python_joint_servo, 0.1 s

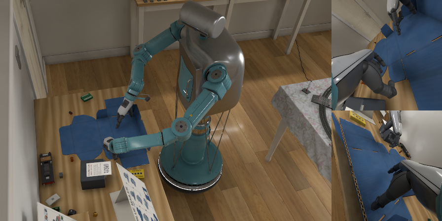R joints 60 11 -77 91 27 -65 43, 493 60 27, 3 0 -100, 82 57 2, 71, tips 16 -12 123, 16 105 124, 6 43 74. L joints 68 36 -65 50 107 -59 -76, 610 260 31, 10 -5 -99, -34 94 -8, 33, tips 15 -13 109, 16 -80 110, 6 -43 74. Torso joints 300. Base. Camera 744 1349 1453, -25 -66 -71, -96 29 7
right.servo_j([1.045, 0.199, -1.345, 1.580, 0.471, -1.134, 0.755])
right.gripper.move(0.071)
right.move_thumb(0.016, -0.012, 0.123)
right.move_index(0.016, 0.105, 0.124)
right.move_middle(0.006, 0.043, 0.074)
left.servo_j([1.179, 0.627, -1.131, 0.866, 1.869, -1.027, -1.320])
left.gripper.move(0.033)
left.move_thumb(0.015, -0.013, 0.109)
left.move_index(0.016, -0.080, 0.110)
left.move_middle(0.006, -0.043, 0.074)
torso.move(0.300)
base.move(0.000, 0.000, 0.000)

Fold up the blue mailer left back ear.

right.servo_j([1.022, 0.195, -1.353, 1.549, 0.449, -1.099, 0.752])
right.move_thumb(0.015, -0.012, 0.123)
right.move_index(0.016, 0.106, 0.123)
right.move_middle(0.006, 0.043, 0.075)
left.servo_j([1.178, 0.627, -1.131, 0.865, 1.870, -1.027, -1.321])
left.move_thumb(0.015, -0.013, 0.110)
left.move_index(0.016, -0.080, 0.111)
left.move_middle(0.006, -0.044, 0.074)
